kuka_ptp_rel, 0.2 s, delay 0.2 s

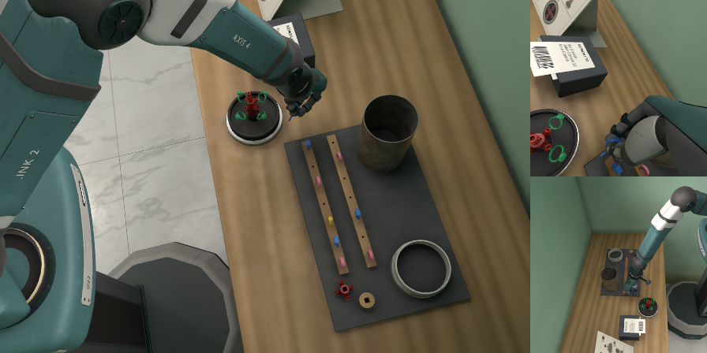R joints -28 51 102 7 4, 516 267 104, -28 -10 -95, 87 40 -30, 0, tips 15 41 123, 24 51 125, 6 52 125. Torso joints 791. Base. Camera 418 -187 945, 1 36 -93, 97 -22 -8

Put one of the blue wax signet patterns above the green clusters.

PTP_REL {A1 -2.99, A2 2.08, A3 -5.19, A4 7.47, A5 0.57}
